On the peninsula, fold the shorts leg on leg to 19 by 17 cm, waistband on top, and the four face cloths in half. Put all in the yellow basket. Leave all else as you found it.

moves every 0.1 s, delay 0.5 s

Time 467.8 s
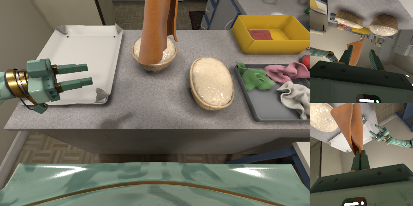C560 R507509338439579506471485405003e590511307 L456571319585526545453500588049e365537240 E500560

R497505500494512495500
R498505500494512495500
R498505501494512496500
R498506501494512496500
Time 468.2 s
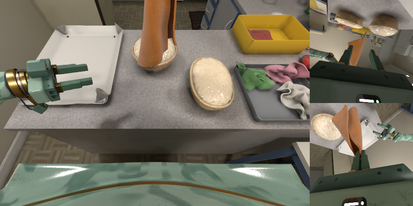C560 R506512339446583509454479414003e589507306 L456571319585526545453500588049e365537240 E500560

R497505500494512496500
R497505500494512496500
R497505500494512496500
R498505500494512495500
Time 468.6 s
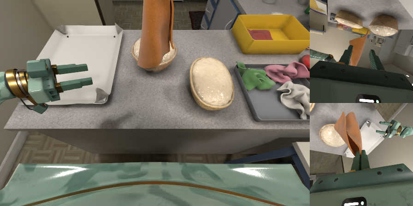C560 R505514339453588511438476425003e586503305 L456571319585526545453500588049e365537240 E500560

R498505500494512495500
R497505500494512496500
R497505500494512496500
R498504500494512496500
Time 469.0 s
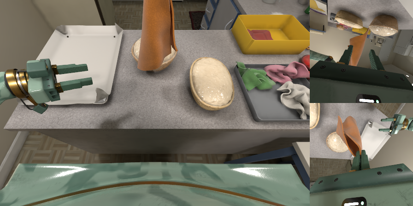C560 R504516340460591510425474440003e583499305 L456571319585526545453500588049e365537240 E500560

R498505500494512495500
R497505500494512495500
R497505499494512496500
R497505499494512496500
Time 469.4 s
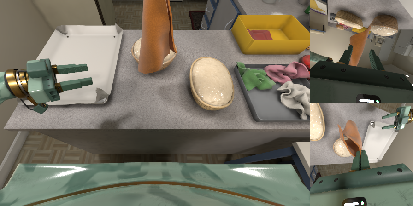C560 R503519340468594508414475456003e579496304 L456571319585526545453500588049e365537240 E500560

R498504500494512496500
R498504500495512496500e487505505
R499503500497508497500e492508506
hold
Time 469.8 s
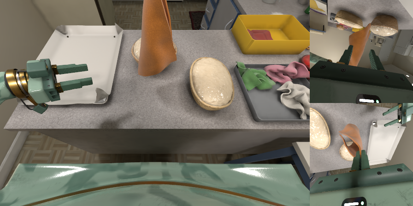C560 R502521340476597505406478474003e573493303 L456571319585526545453500588049e365537240 E500560

hold
R500499499
hold
hold
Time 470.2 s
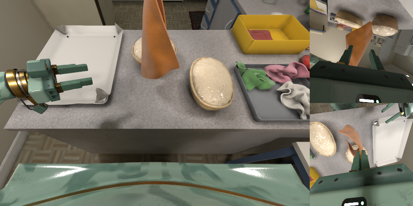C560 R501523340482598500402482493003e568492303 L456571319585526545453500588049e365537240 E500560

hold
R499499499
hold
hold
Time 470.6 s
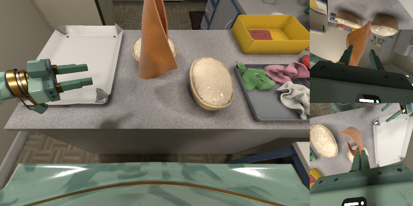C560 R500524340483599500402483496003e567493304 L456571319585526545453500588049e365537240 E500560

hold
hold
hold
hold
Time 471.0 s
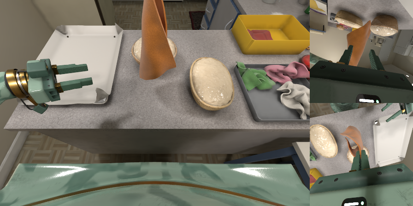C560 R500524340483599500402483496003e567493304 L456571319585526545453500588049e365537240 E500560

hold
hold
hold
hold
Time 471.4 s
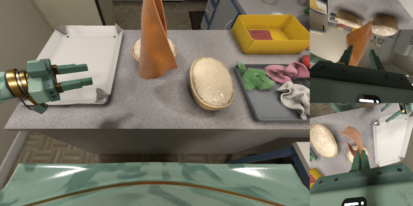C560 R500523340483599500402483496003e567493304 L456571319585526545453500588049e365537240 E500560

hold
hold
hold
hold
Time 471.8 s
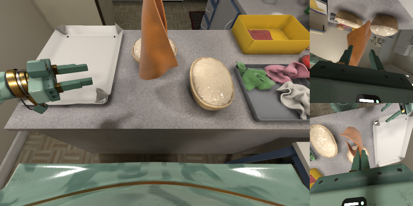C560 R500523340483599500402483496003e567493304 L456571319585526545453500588049e365537240 E500560

hold
hold
hold
hold
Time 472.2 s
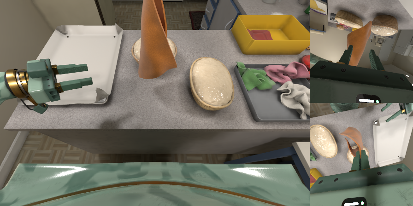C560 R500523340483599500402483496003e567493304 L456571319585526545453500588049e365537240 E500560

hold
hold
hold
hold
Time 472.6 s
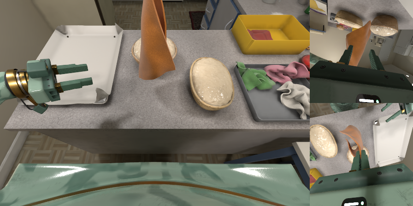C560 R500523340483599500402483496003e567493304 L456571319585526545453500588049e365537240 E500560

hold
hold
hold
hold
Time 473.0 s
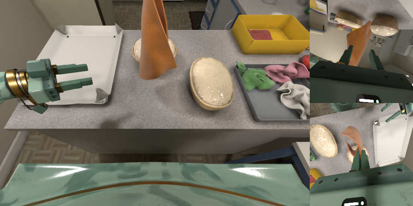C560 R500523340483599500402483496003e567493304 L456571319585526545453500588049e365537240 E500560

hold
hold
hold
hold
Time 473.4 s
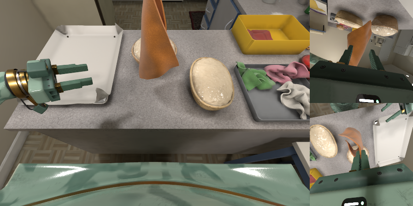C560 R500523340483599500402483496003e567493304 L456571319585526545453500588049e365537240 E500560

hold
hold
hold
hold
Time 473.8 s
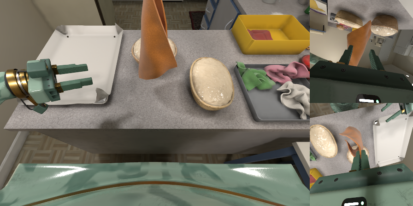C560 R500523340483599500402483496003e567493304 L456571319585526545453500588049e365537240 E500560

hold
hold
hold
hold
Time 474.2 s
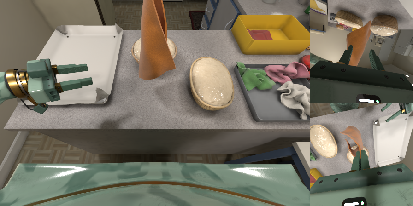C560 R500523340483599500402483496003e567493304 L456571319585526545453500588049e365537240 E500560

hold
hold
hold
hold
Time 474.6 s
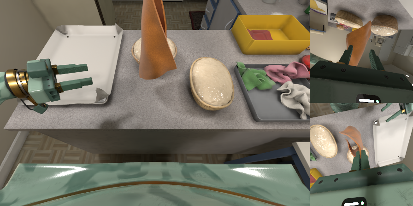C560 R500523340483599500402483496003e567493304 L456571319585526545453500588049e365537240 E500560

hold
hold
hold
hold
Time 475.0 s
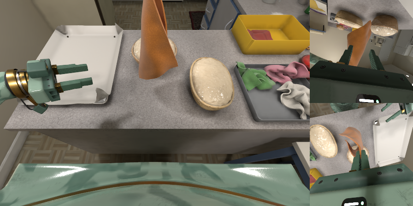C560 R500523340483599500402483496003e567493304 L456571319585526545453500588049e365537240 E500560

hold
hold
hold
hold
